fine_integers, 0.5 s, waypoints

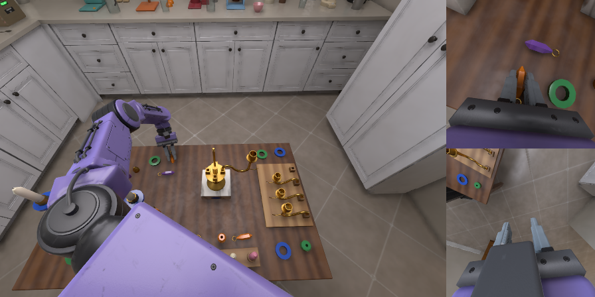R 520 -360 409, 0 -1 -100, 93 -36 0, 41. L 399 485 20, -44 -42 -79, -70 72 0, 19. Base. Head 29 54. Camera 114 35 746, 51 28 -81, 48 -88 0
52017,-35978,40883,25884,17733,-54,4061,39918,48489,1980,9480,-23331,3194,1934,0,0,0,4983,9481

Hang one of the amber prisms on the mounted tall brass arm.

52018,-35975,40888,25884,17732,-54,4062,41413,47469,9076,5381,-25314,1522,0,-2,0,1,4966,9479
